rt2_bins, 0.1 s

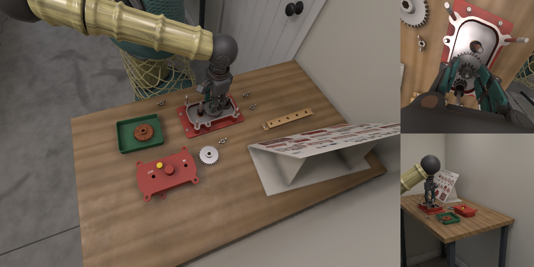R 696 -272 84, 0 0 -100, -92 40 0, 44. Base. Camera 941 -649 672, -29 36 -88, 74 67 4

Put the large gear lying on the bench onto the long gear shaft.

0 128 128 137 128 128 128 155 128 128 128
